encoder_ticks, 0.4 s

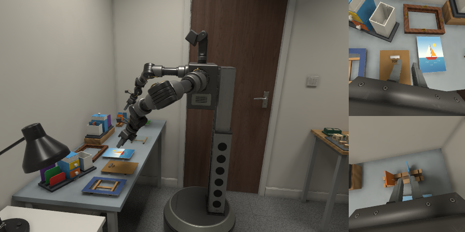R joints 93 -5 126 73 46 -21 18, 709 -419 890, 57 2 -82, 4 -100 0, 19. L joints 87 71 -118 123 -29 -33 -72, 489 377 887, 56 -15 -82, -26 -96 0, 26. Torso joints 764. Base. Camera 91 1504 1397, 8 -96 -28, -100 -9 3
3109,1991,3477,2878,2576,1813,2250,19,3039,2854,702,3443,1723,1678,1224,26,764,0,0,2048

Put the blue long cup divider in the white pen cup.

3091,2008,3482,2824,2556,1833,2280,19,3037,2853,701,3439,1726,1683,1221,26,764,0,0,2048
